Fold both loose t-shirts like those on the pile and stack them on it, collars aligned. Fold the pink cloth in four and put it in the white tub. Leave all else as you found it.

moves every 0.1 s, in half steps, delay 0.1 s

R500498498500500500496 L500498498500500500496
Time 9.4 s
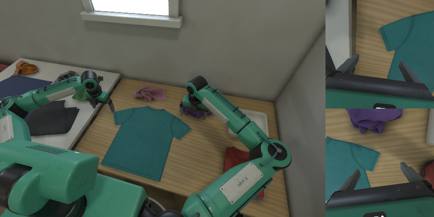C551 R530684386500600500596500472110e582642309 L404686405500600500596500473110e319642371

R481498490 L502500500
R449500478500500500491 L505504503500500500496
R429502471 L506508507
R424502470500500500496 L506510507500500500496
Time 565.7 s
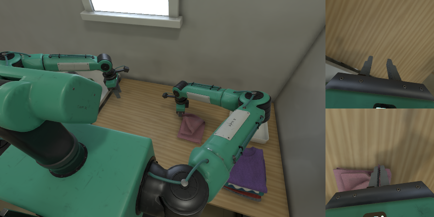C551 R515711409500600501507499600005e574620345 L426678425510599496506496400039e336600394

R494498475500486500500e507494494
R494498475500486500500e507494494
R493498473500486500500
R493496473500486500500
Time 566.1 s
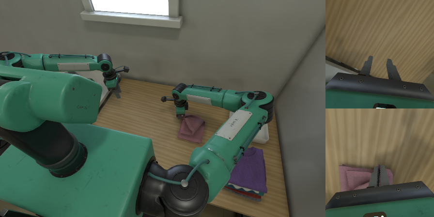C551 R514711404500600500497500600005e576619344 L426678425510599496506496400039e336600394

R493498471500486500500
R492498469500486500500
R492498469500488500500
R495498481500492500500
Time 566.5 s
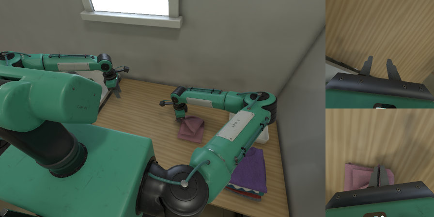C551 R512710398500600500486500599005e577618342 L426678425510599496506496400039e336600394

hold
hold
R500500498
hold
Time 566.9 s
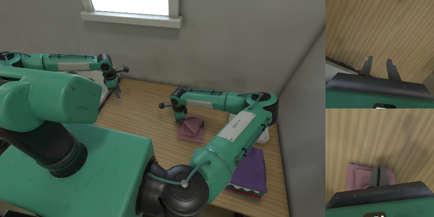C551 R512710396500600500483500599005e578618342 L426678425510599496506496400039e336600394

R501496498
R508480498500506500500
R514462499500512500500
R516454496500514500500
R514454497500512500500e512476489
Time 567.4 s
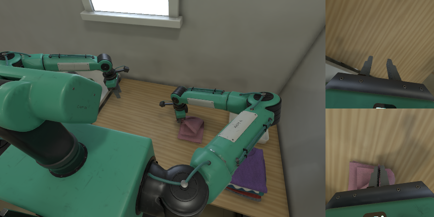C551 R513706396500600500488500599005e579616340 L426678425510599496506496400039e336600394

R514452497500512500500e512472489
R512454497500514500500e508476492
R508454498500514500500e506480492
R508452498500514500500e506476492
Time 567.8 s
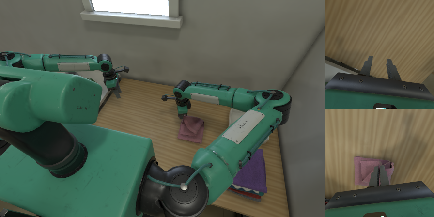C551 R516697395500600500497500600004e582611337 L426678425510599496506496400039e336600394

R507452496500514500500
R504452499500514500500
R502454500500514500500
R501454498500514500500
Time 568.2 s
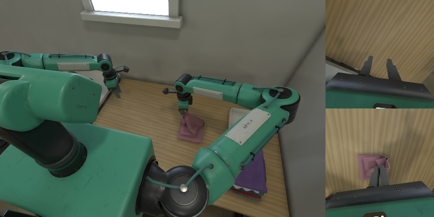C551 R517687395500600500508500600004e584606335 L426678425510599496506496400039e336600394

R503450497500514500500
R501450498498516500500
R499450496500524500500
R495450497500530500500
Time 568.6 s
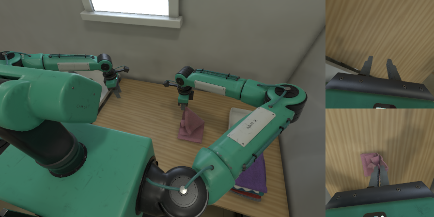C551 R518676395499600500518500598004e585601333 L426678425510599496506496400039e336600394

R493446496500532500500e492468502
R490444494500534500500
R486442493500534500500
R483440492500534500500
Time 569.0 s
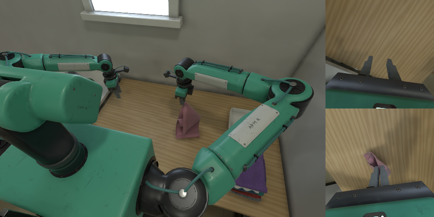C551 R516665395499600501541500591004e584595332 L426678425510599496506496400039e336600394

R481438490500534500500
R481438490500534498500
R479440489500534500500
R477442489500534500500e483464506
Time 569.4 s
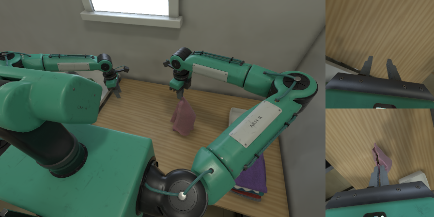C551 R512652393500600501562500578004e583589333 L426678425510599496506496400039e336600394

R474444488498532500500e481462507
R472446488498532500500
R474450488500534500500
R472452488500534500500
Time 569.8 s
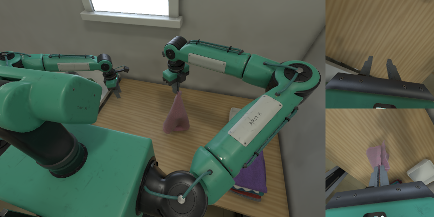C551 R507640391500600500580500560004e580581333 L426678425510599496506496400039e336600394

R472458486500534500500
R472462488500534500500
R472470488500534500500
R474474488500534500500
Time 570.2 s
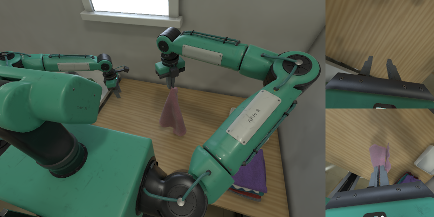C551 R501631389500600500592500538004e576575334 L426678425510599496506496400039e336600394

R474478488500534500500e481474505
R475480490500534500500e479472505
R472484488500534500500
R472486488500536500500
